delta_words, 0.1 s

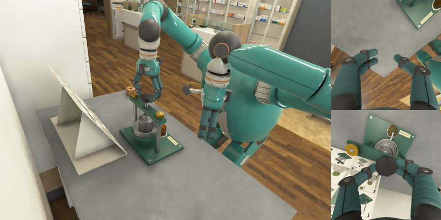R -43 356 684, 0 100 -1, 87 0 -49, 42, tips 0 -30 145, 12 29 146, -12 28 146. L 143 340 469, 0 100 0, 22 0 98, 35, tips 0 26 145, 12 -25 146, -12 -25 146. Base. Camera 590, 4 52 85, 100 -8 0

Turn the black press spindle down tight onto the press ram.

R right 1 away 1 cw 17 tipright 1 close 15t500525491i500481494m500482495 L right 0 close 1t500499500i500501500m500500500 B500500500
